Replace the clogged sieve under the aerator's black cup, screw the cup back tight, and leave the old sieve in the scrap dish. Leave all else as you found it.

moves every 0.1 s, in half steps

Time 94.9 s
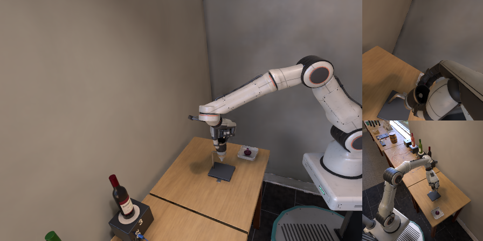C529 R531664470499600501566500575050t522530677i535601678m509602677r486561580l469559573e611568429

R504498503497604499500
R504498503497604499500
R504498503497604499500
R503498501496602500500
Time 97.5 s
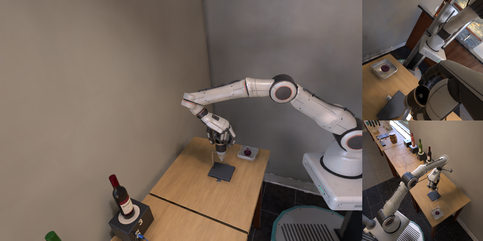C529 R531664471499600499596500472067t521522677i534610678m509611678r486559584l468558576e596586445

R503500498502400499500r500498509l501498507
R503498498502396499500r500498507l501498506
R502496499502394499500t500501500r500499507l500501504
R502496499502396499500i500499500r500500503l501500502
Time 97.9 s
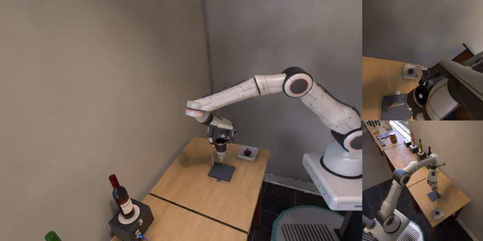C529 R531664471500600499588501548065t521523677i534610678m509609678r486557593l469557582e602576434

R502498499503396501500r500500502l501500502
R502498499503394501500
R503496498503396501500l500499501
R503496498503398501500
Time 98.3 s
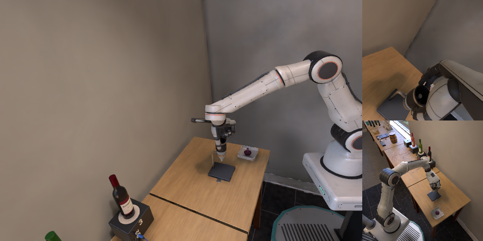C529 R531664471501600499527500596065t521523677i534609678m509609678r486557594l469556584e619563428

R502498499501398502500
R502498499501402502500
R503498498501404502500
R505498497499414503500
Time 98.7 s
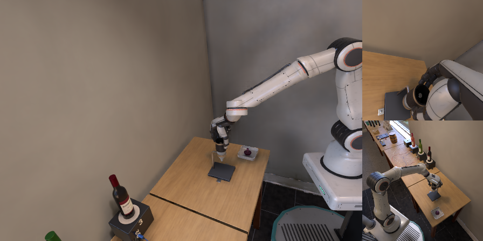C529 R531664470502600500456501590065t521523677i534609678m509609678r486557594l469555584e639555427

R504498500499428503500
R503498501499436503500
R502498499499446503500
R503498501499456503500
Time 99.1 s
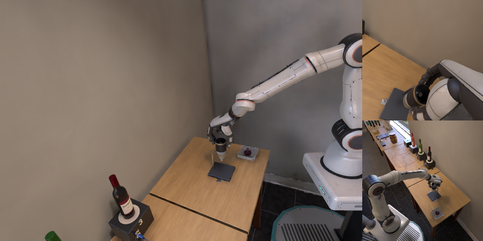C529 R531664470502600501421501561065t521523677i534609678m509609678r486557594l469555584e648553427

R503498501497462504500
R503498501497466504500
R503498501499466503500
R500498500498468501500
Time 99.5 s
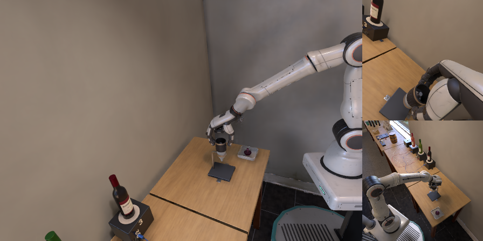C529 R531664470501600501407500538065t521523677i534609678m509609678r486557594l469555584e649553428

R500498500498468501500
R500500500498468501500
R503500501498466501500
R501498502498464501500
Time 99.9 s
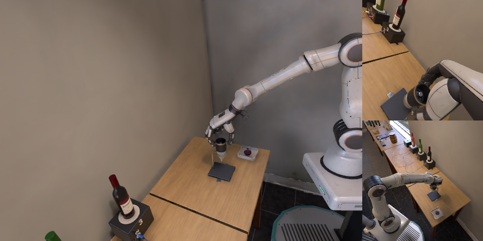C529 R531664470501600501401501513065t521523677i534609678m509609678r486557594l469555584e648553430

R500498500498460501500
R500498500498452501500
R500498500498446501500
R503498501498438501500
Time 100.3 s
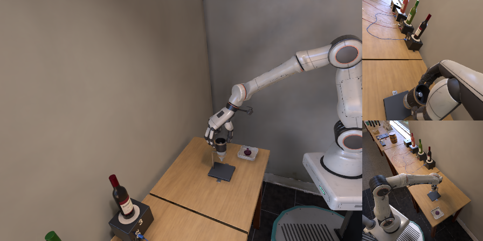C529 R531664470500600501403500475065t521523677i534609678m509609678r486557594l469555584e643554434

R503500501497430499500
R501500502497420499500
R501500502497410499500
R500500500498408497500
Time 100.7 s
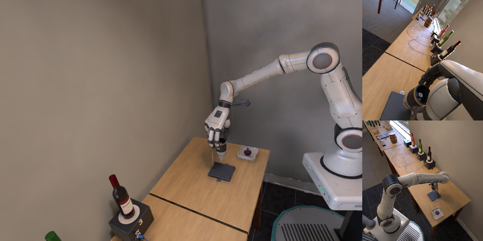C529 R531664470499600501437500422065t521523677i534609678m509609678r486557594l469555584e631560444

R503502501498416497500
R503502501498436497500
R503500501498468497500
hold
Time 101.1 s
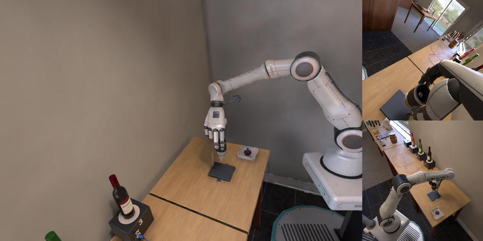C529 R531664471499600500471500404065t521523677i534609678m509609678r486557594l469555584e619568450

hold
hold
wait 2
R501500497
hold
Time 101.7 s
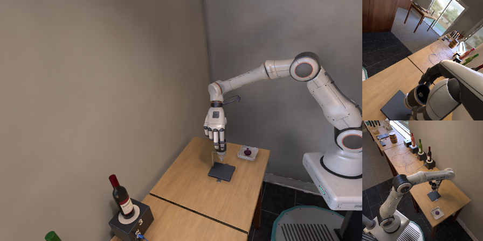C529 R531664470500600500470500404065t521523677i534609678m509609678r486557594l469555584e619568451

hold
hold
R503498501500498500500t500505500i500494500m500495500
hold
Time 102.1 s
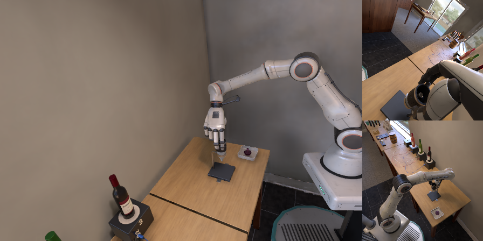C529 R531664470500600500471500404059t521526677i534606678m509607678r486557594l469555584e619568451

Rt500505500i500494500m500495500
R503500498500502500500t500504500i500498500m500495500
R503500498500506500500t500504500m501500500
R503498501500512500500t500506499i500495499m500497499l501500500
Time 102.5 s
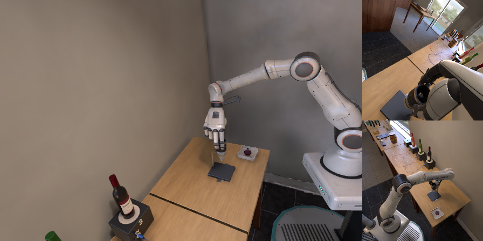C529 R531664470500600500468500405054t521529677i534603679m509605678r486557594l469555584e619568451

R503498501500536500500t502520496i499488498m500490497r500500497l501501497
R502500499501562502500t504533491i498481495m499483494r500500496l501501496
R503498498501582502500t504537489i497479495m499481494r500500496
R503498498501594502500t504538489i497478495m499481494r500500496l501501496
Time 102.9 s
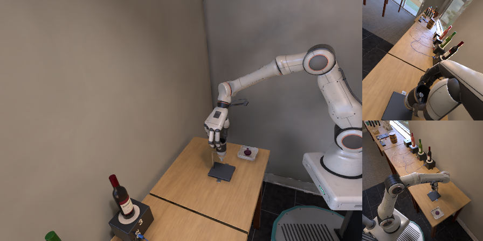C529 R531665470501600499426501432049t521531676i534601678m508602677r486557590l470556580e628561446

R503498501502590503500r500500496
R503498501502580503500r500501496l501501497
R503498501502570503500r500501496l500501497
R503498501504562503500
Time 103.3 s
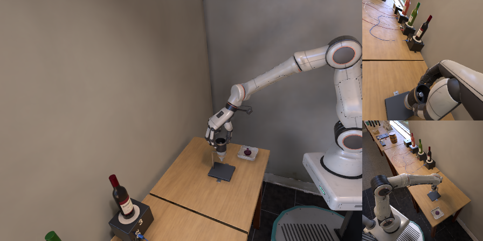C529 R531665470501600499401500484049t521532676i534602678m508602677r486558585l470558576e642555436

R503498501503554501500r499501496l500501497
R503498501503546501500
R503498501503540501500r499501497l500501497
R503498501503536501500
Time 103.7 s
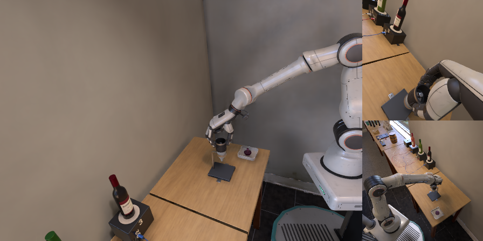C529 R531665470500600499402500519049t522532676i534602678m508602678r486559581l469559573e647553431

R503498501502534499500r500502498
R503498501502532499500
R503498501502532499500
R504498503502532499500
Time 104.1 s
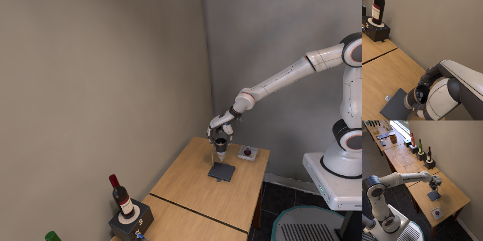C529 R531665470500600499409501542049t522532676i534602678m508602678r486560580l469559572e649553429

R504498503500532500500
R504498503500536500500
R504498503502540499500
R503498501502546499500
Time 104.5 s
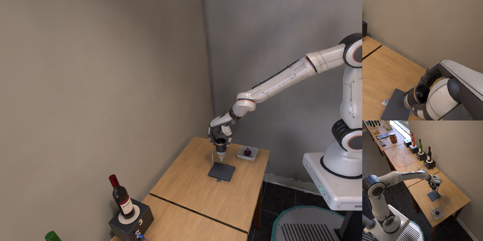C529 R531665470500600499425501566049t522531677i534602678m508602678r486560580l469559572e648553427

R504498503502556499500
R504498503502564499500
R504498503502576499500
R502498503502588499500
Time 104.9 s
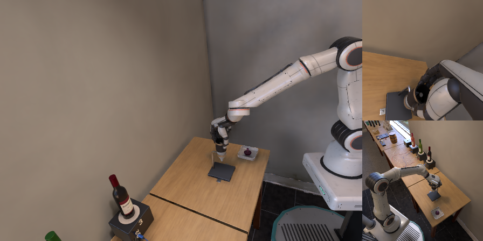C529 R531665470499600499468500595049t523531677i534601678m508601677r486560580l469559572e641554427

R502498503502594499500t501538488i497478494r499501499
R504498503501598497500
R504498503499598498500
R504498503499600498500
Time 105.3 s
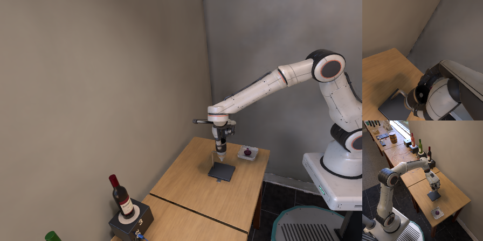C529 R531665470499600500542500591049t522530677i534600678m508601677r485561579l469559572e621562427

R504498503499602498500
R503498501499602498500t501539489i497480495m500484495r500501500
R504498500497602499500
R504498500497602499500
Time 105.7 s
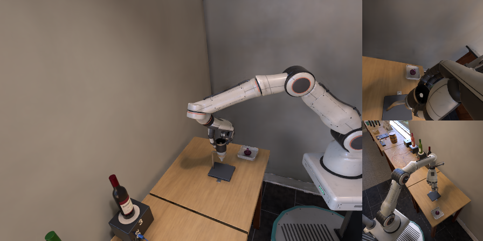C529 R531665470499600502594500535049t521530677i534600678m508601678r486561579l469559572e603575433

R504498500496604500500
R504498500496604500500
R503498501496598500500
R503498501496584500500
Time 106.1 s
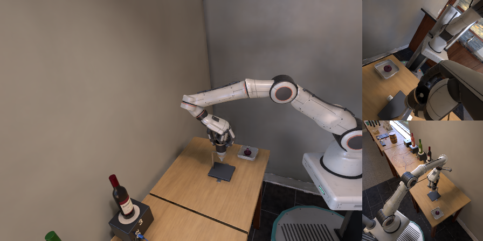C529 R531665471501600502592500461049t520530676i534600678m508601678r486561579l469559572e595586444

R503498498497558502500
R503498498497528502500t505539489
hold
hold
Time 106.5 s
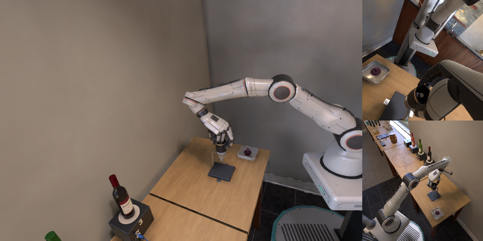C529 R531665470501600501583500444049t520530676i534600678m508601678r486561579l469559572e596587448

Rt504532492i498484496m500486496
R502498499498500501500t501512498i499494499m500495499
R502498499498502501500t500499500i500501500m500501500
Ri500501500m500501500
Rt500499500i500502500m500502500
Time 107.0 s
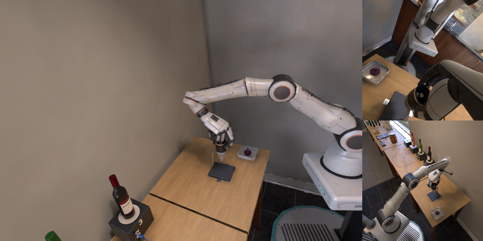C529 R531665470501600500582500443054t520528677i534602678m508603678r486561579l469559572e596587448

R502498499498492501500t500499500i500502500m500502500
R502498499498468501500t500495500i500505500m500505500r500499501l500499501
R502498499501438502500t501493500i500507500m500506500r500496504l500498505
R503498496503416501500t501496500i500505500m500504500r500497509l501496506
